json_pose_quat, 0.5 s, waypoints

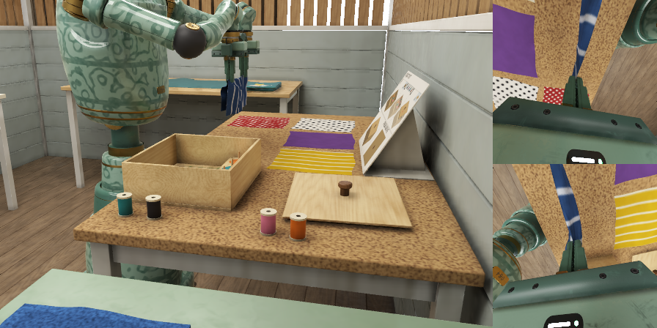R 374 62 1044, 1 0 -100, 100 0 1, 2. L 376 240 1044, 0 0 -100, -100 0 0, 2. Base. Camera 797 -1400 1202, -23 93 -29, 97 24 0
{"right": {"position": [0.374, 0.062, 1.044], "rotation": [0.006, 0.706, 0.708, 0.004], "gripper": 0.002}, "left": {"position": [0.376, 0.240, 1.044], "rotation": [0.003, -0.707, 0.708, 0.000], "gripper": 0.002}, "base": [0.000, 0.000, 0.000]}

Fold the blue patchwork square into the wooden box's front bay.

{"right": {"position": [0.373, 0.061, 1.044], "rotation": [0.006, 0.706, 0.708, 0.005]}, "left": {"position": [0.375, 0.239, 1.044], "rotation": [0.004, -0.707, 0.707, 0.000], "gripper": 0.001}, "base": [-0.001, -0.122, -0.001]}
